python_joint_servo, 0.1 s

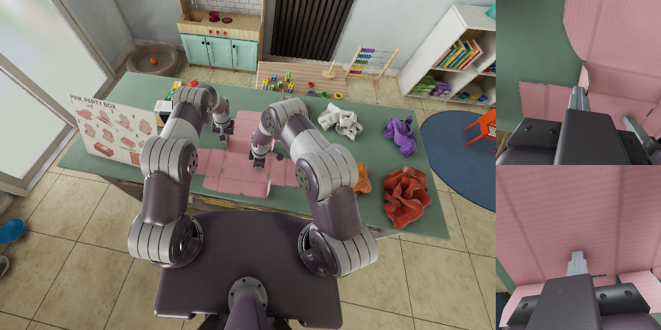R joints -23 54 31 75 1 20 -64, 442 -26 15, 0 1 -100, 100 -6 0, 0. L joints -6 60 21 61 -1 38 2, 554 141 69, 1 1 -100, -8 -100 -1, 0. Torso joints 766. Base. Head 3 62. Camera 3 3 842, 47 2 -88, 5 -100 0
right.servo_j([-0.401, 0.944, 0.546, 1.303, 0.013, 0.347, -1.124])
right.gripper.move(0.000)
left.servo_j([-0.100, 1.039, 0.365, 1.064, -0.012, 0.668, 0.028])
left.gripper.move(0.000)
torso.move(0.766)
base.move(0.000, 0.000, 0.000)
head.move(0.051, 1.081)

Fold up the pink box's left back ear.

right.servo_j([-0.398, 0.972, 0.546, 1.283, 0.032, 0.336, -1.147])
left.servo_j([-0.168, 1.093, 0.358, 1.025, -0.002, 0.661, 0.087])
torso.move(0.765)
